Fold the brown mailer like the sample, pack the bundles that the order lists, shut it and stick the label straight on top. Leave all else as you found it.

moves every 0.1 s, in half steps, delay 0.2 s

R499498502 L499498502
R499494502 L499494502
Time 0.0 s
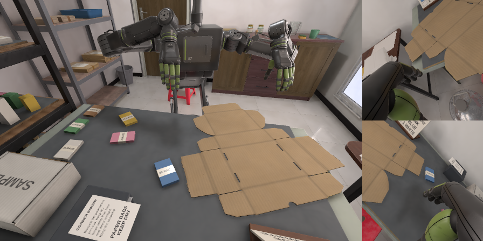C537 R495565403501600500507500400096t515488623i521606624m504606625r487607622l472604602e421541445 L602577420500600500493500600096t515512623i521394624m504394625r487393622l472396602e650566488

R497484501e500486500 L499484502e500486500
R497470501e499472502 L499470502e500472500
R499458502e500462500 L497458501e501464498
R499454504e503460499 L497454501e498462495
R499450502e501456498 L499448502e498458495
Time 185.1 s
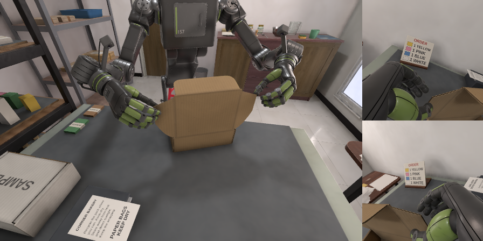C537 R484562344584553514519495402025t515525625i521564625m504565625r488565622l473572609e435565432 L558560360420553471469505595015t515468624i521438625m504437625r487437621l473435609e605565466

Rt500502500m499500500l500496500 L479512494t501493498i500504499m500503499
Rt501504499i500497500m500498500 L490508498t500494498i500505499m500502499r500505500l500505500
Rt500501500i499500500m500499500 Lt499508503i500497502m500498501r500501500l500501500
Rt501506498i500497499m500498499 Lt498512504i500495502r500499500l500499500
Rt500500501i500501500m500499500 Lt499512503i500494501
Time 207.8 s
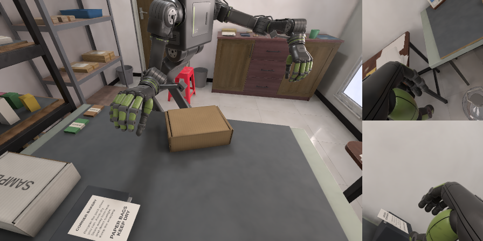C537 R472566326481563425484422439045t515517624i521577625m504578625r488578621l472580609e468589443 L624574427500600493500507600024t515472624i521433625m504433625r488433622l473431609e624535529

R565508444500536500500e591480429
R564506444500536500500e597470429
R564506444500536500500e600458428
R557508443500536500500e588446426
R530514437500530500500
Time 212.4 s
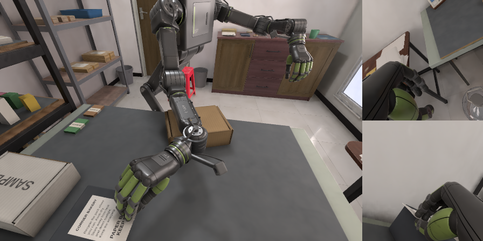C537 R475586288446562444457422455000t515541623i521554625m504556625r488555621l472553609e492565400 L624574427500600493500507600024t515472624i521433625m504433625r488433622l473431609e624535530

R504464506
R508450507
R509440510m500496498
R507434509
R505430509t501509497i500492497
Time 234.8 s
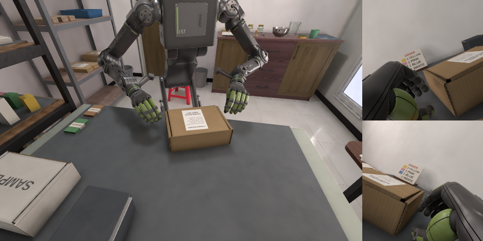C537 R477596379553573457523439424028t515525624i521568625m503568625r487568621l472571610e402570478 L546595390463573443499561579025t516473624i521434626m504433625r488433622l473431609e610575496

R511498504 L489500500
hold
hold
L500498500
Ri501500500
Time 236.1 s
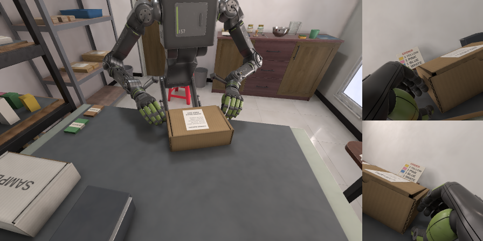C537 R480597379552573456523439424028t515525624i521568625m503568625r487568621l472571610e404572479 L542597389463573442499562579025t516473624i521434626m504433625r488433622l473431609e608576495

L489498500
R506498502 Li501499500
hold
Ri501502501
R506498502 L493498501i502498500
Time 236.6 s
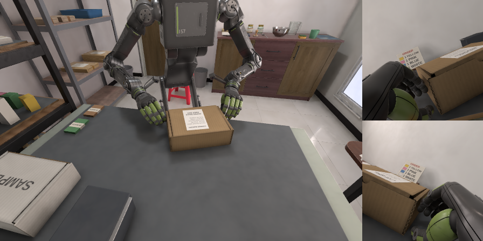C537 R481597379552573456522439424027t515525624i520567625m503568625r487568621l472571610e405573479 L541597388464573442498562579024t516473624i520435625m504433625r488433622l473431609e607577495

R507492499506498500500i501503501 L492490499506502502500
R508484497512498503500 L491482494512502503500i502498501
R510470491521498502500 L492468488522502505500i502497501
R512462487529498503500i502504501 L493458484529504507500i502496502
R512456481535498505500 L493452480533504509500
R513456479538498507500i502505501 L491454479536504508500i502495501
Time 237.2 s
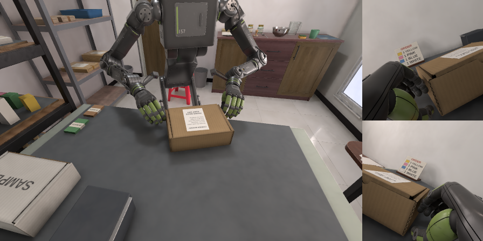C537 R481592377551580467524450417027t515525624i520567625m503568625r487568621l472571610e402569471 L542592386463580453496549587023t516473624i521436625m504433625r488433622l473431609e613569485

R512456477539498505500 L492454477537504509500i503494501e516426422
R512458475537498504500i503505501 L492454473537504509500
R514462471537498504500i503505501 L492456471537504509500
R515462469537498504500i503505501 L493458469537504509500i502495501
R515464467537498504500 L492460467537504509500i502495501
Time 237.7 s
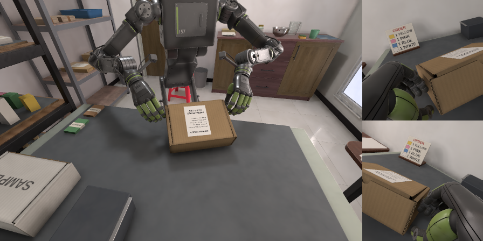C537 R482583370546589496525483405027t515525624i521567625m503568625r487568621l472571610e402559450 L543583380458589482494517598024t516473624i521435625m504433625r488433622l473431609e616551467

R516468465537498504500i503506501 L493462463536504508500
R518472466537498504500 L493468465535504510500i502495501
R517476468535498503500 L493472465533504509500i502495502
R517480468531498504500i502506502 L492476467529504507500
R516484472527498502500 L490480472526502506500
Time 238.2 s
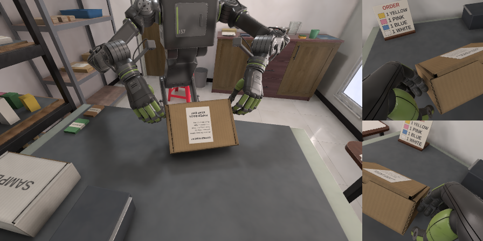C537 R483575361542587525524516404027t515525624i521567625m503568625r487568621l472571610e414553432 L545576370453588512494484598025t516473624i521433625m504433625r488433622l473431609e609539453

R515490484517498500500i502507502 L487486484517502507500
hold
hold
Ri502508501 Li503496500
hold
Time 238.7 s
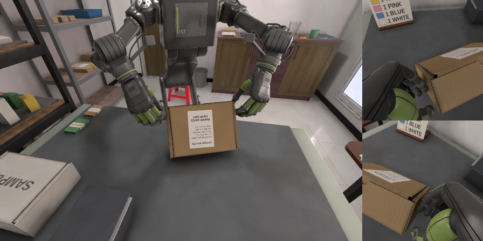C537 R484573357540584536524529407027t515525624i521567626m503568625r487568621l472571610e420549425 L545573366451584523494471595025t516473624i521433626m504433625r488433622l473431609e603535447

R512500507499496497500 L485496505497504501500
R512504518491496496500i502508501 L485500516489504500500
R509510532482498497500 L485504526478502500500
R506516543472498495500i503508502 L482510538470502499500e543522539
R507520548466496493500 L482514545465502497500e542526545
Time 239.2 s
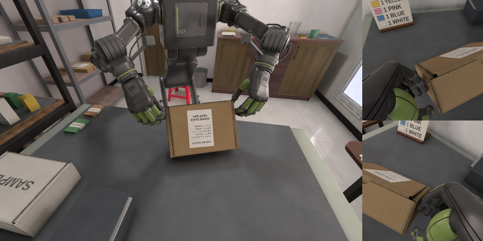C537 R483574359541586530524522405028t515525624i521568625m503568625r487568621l472571610e417551428 L545574368453587517494478597025t516473624i521433625m504433625r488433622l473431609e606538450

R506524550464496492500 L481520546463502496500i502497501
R507528548464498492500 L482524545463504496500
R507530546463496491500 L482528545463504496500
R508532544463496491500i503505500 L483530543460504497500i502497501
R509534542464496492500i503504500 L482532538460504497500
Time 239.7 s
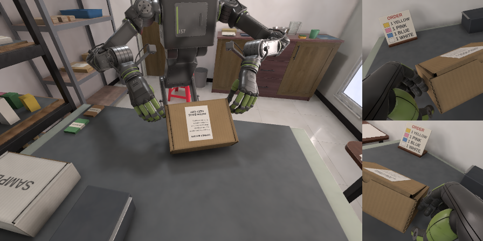C537 R482581369545589501525489404029t515525624i521571626m503568625r487568621l472571610e403557447 L543581378458590488494511599025t516473624i521433625m504433625r488433622l473431609e616547464

R508536540464496494500i502502500 L483534536463504496500
R508538538462496493500 L484538535463504496500
R508538533463496491500i502501501 L485538531462504498500
R508536529466496493500 L485536526465504497500e475564561
R507534525470498494500i503501500 L485532522469502496500e471558555
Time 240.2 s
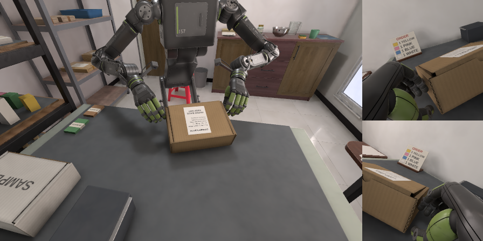C537 R481590376549582472524456413029t515525624i521571626m503568625r487568621l472571610e400566467 L542591385462583458496544590024t516473624i521434625m504433625r488433622l473431609e616563481

R508528518474498494500i503501500 L486528518473502498500
R506522513480498496500 L490522515479504498500i502495502
R496512509488496497500i502503501 L500512511
R488502504 L510500508496504500500
R481488499 L517484505
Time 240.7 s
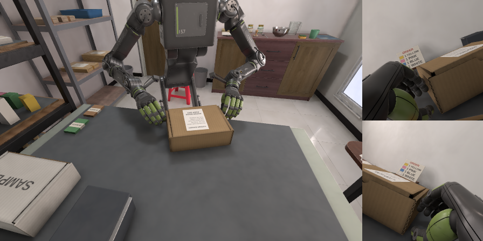C537 R480597379552573456522439424028t515525624i522568625m503568625r487568621l472571610e404572478 L542597389464574443498561579025t516473624i522432626m504433625r488433622l473431609e610574493

R479476498501500503500i499499500 L519466501503500499500i499501499
R480454501504502510500i498498499 L508438490510498491500i498503498
R483438504510502519500 L494420483520498482500i498503499
R485428505514502523500 L484416481526500478500e523416399
R488424504516502526500e462436450 L473426481527500476500i500501500e500424399
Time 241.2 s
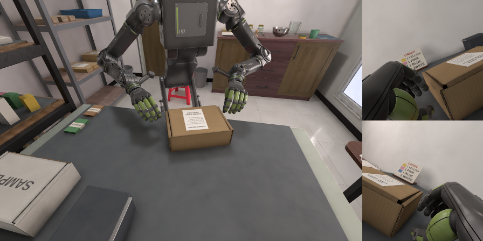C537 R475589379547578458526443422028t515525624i521569625m503568625r487568621l472571610e397565476 L544586387469579447502556583025t516473624i521433625m504433625r488433622l473431609e617565484

R489424506515502528500e465432443 L455450484527500476500e469446399
R488428508515504528500e473434444 L439478486527498476500e444466404
R491442507511504522500 L428496486527498476500
R493458506507502514500 L425506487524498477500
R498480506506500507500 L448524494517500485500
